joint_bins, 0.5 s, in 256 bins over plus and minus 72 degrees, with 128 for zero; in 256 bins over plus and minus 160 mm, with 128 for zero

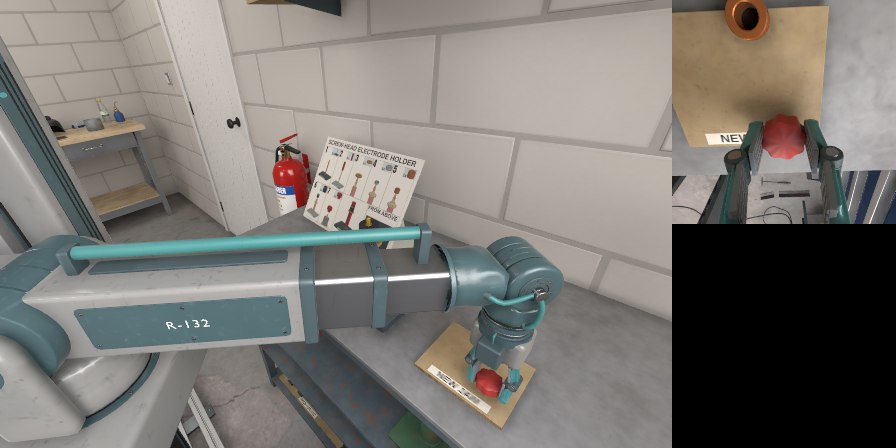R joints -2 87 59 56 0 -86 -38, 624 18 845, 0 0 -100, 64 -77 0, 39. Torso joints 617. Base. Camera 404 -276 1336, -1 87 -50, 100 -4 -9

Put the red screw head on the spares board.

128 126 128 128 128 130 128 77 128 128 128 128
